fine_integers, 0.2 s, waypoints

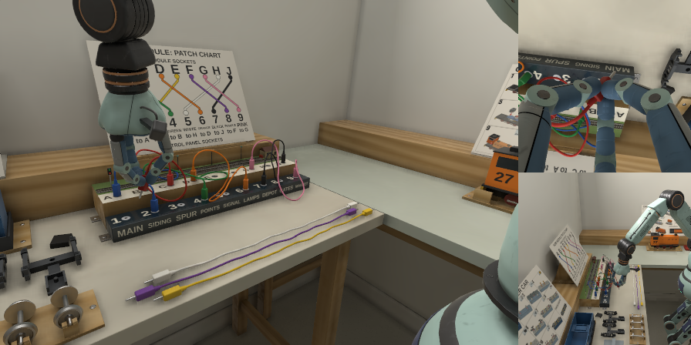R 466 223 143, 16 -9 -98, 41 91 -1, 5, tips 0 -12 146, 5 2 145, -11 8 147. Base. Camera -39 349 326, 76 -56 -33, -58 -81 4
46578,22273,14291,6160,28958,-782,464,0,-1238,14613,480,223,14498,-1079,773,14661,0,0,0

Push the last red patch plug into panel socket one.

48766,23076,14960,5201,27782,-2196,0,-100,-138,14012,377,122,14397,-29,-528,13810,6,1,0
